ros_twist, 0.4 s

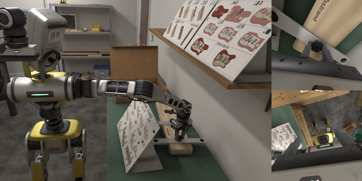R 278 22 512, 0 0 -100, 0 -100 0, 110. L 124 721 72, 0 0 -100, -29 96 0, 34. Base. Camera 975 318 783, -90 14 -42, 14 99 4

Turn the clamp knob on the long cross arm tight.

right_twist: {linear: {x: 0.000, y: 0.000, z: 0.000}, angular: {x: 0.00, y: 0.00, z: 0.00}}
right_gripper: {position: 0.110}
left_twist: {linear: {x: 0.001, y: -0.002, z: -0.001}, angular: {x: 0.00, y: 0.00, z: -2.03}}
left_gripper: {position: 0.000}
cmd_vel: {linear: {x: 0.000, y: 0.000}, angular: {z: 0.000}}
